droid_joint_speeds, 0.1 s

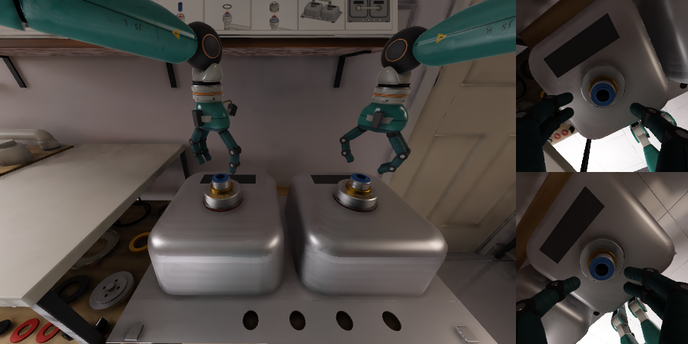R joints 82 51 -74 65 -92 79 -15, 584 -271 69, 0 0 -100, -70 -71 0, 57, tips 0 -38 136, 12 37 137, -12 36 137. L joints 90 33 -80 61 -92 78 -78, 582 101 74, 2 0 -100, -57 -82 -1, 79, tips 0 48 143, 12 -48 143, -12 -47 143. Torso joints 472. Base. Head 0 30. Camera 198 0 269, 87 0 -50, 0 -100 0

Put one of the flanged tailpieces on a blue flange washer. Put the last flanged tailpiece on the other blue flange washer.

[0.00, 0.00, 0.00, 0.00, 0.00, 0.00, 0.00, 0.55, 0.000, 0.000, 0.000, 0.000, 0.000, 0.000, 0.000, 0.000, 0.000, 0.00, 0.00, 0.00, 0.00, 0.00, 0.00, 0.00, 0.00, 0.000, 0.027, -0.004, 0.000, -0.038, -0.005, 0.000, -0.029, -0.005, 0.000, 0.000, 0.000, 0.00, 0.00, 0.00]
